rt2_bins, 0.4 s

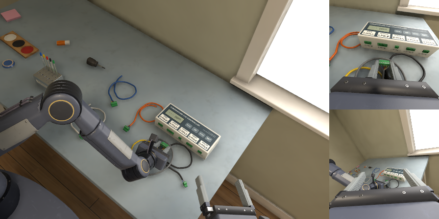R 404 -408 299, 74 65 -15, 59 -74 -32, 110. L 554 -164 19, 83 2 -56, 2 -100 0, 30. Camera 53 -392 969, 55 27 -79, 55 -83 9

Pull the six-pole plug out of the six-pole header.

0 128 128 128 128 128 128 0 128 128 127 128 128 128 149
